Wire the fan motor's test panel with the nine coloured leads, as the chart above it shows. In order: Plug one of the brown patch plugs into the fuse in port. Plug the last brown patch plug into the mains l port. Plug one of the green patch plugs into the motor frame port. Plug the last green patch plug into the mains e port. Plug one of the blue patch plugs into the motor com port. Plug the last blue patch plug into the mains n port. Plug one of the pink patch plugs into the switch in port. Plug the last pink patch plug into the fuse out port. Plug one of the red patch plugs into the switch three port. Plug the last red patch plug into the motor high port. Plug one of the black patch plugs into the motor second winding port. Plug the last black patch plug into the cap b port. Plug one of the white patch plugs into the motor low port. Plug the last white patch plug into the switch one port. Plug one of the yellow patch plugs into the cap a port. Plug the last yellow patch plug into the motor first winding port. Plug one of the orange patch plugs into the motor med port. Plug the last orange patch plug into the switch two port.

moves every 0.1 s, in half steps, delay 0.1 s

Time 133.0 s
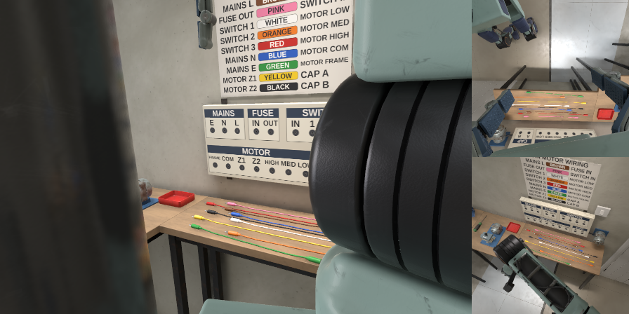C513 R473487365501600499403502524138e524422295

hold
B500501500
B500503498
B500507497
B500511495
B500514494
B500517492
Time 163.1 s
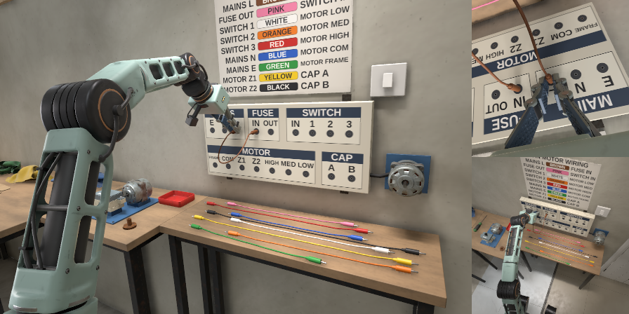C513 R496533490540563566414500551010e447506360

R497500495
hold
hold
R498500498498500502510
R497498495
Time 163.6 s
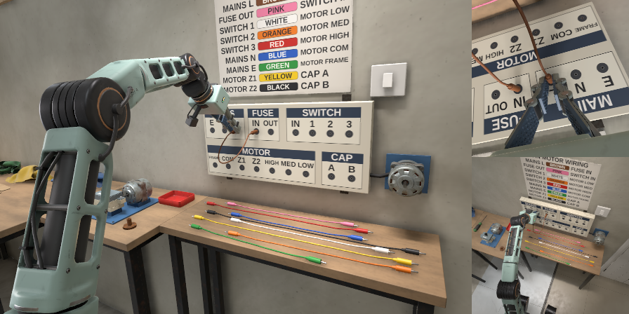C513 R496533490540564566414500551011e447506360

R489484482
R482468464500502500500
R479462437500508500497
R484470420500516500500
R498494408500526500500
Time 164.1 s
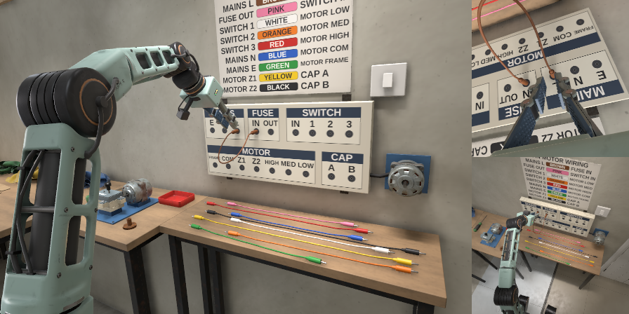C513 R492526477543564564417500556017e443501349

R514524407500536500500
R525542413498540502500
R530548420498540502500
R534556423498540500500
R536562425498540500500
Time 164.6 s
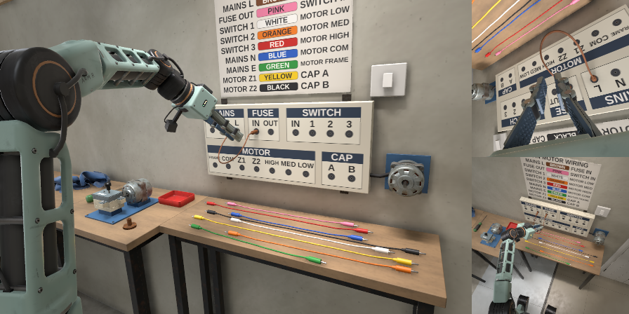C513 R498536454563563545442500581017e440498336

R536564431498540502500
R540568434500540502500
R540568436500540500500
R539566438498540500500
R539564440498538502500
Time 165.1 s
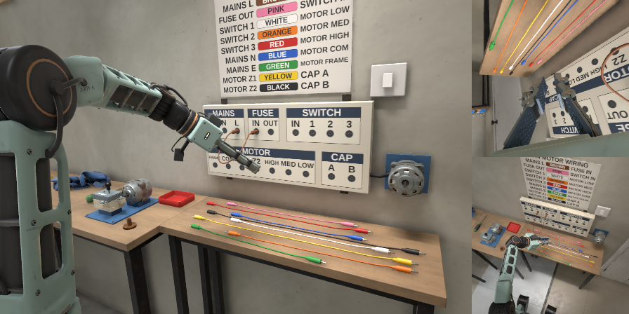C513 R509556434575564517478500598017e440498336

R543564439500540502500
R548562437500540500500
R551560442500538500500
R556558445500538502500
R562558446500540502500
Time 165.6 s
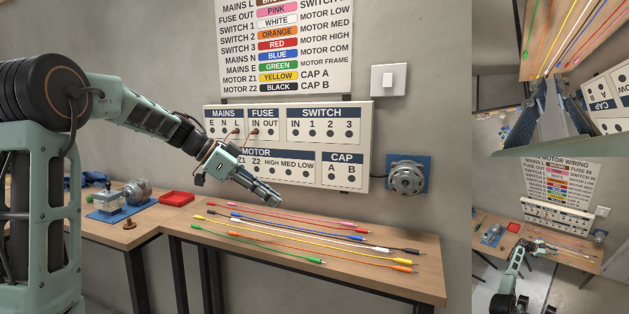C513 R523572418576564489515500599017e442500346

R566556451500538502500
R565552453500536500500
R555542463500530500500
R539530474500522500500
R521514487
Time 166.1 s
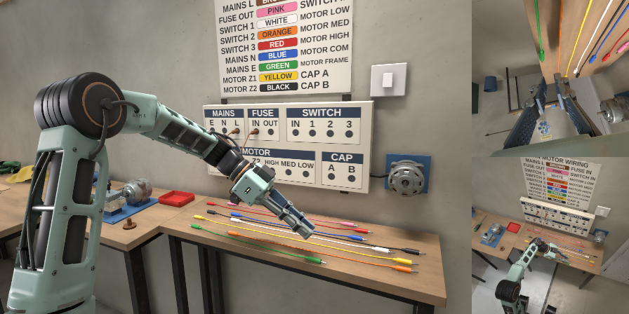C513 R537583408570564469541500591017e447506359

R505504497500502500500
hold
hold
R500514500500506500500
R498530498500514500500
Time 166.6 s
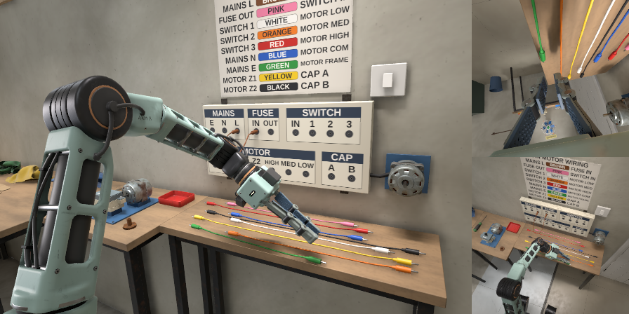C513 R537585407569565467543500590017e447506361

R498540498498518500500
R496540497500518500500
R498536500500510500500
R500530500500504500500
R500528500
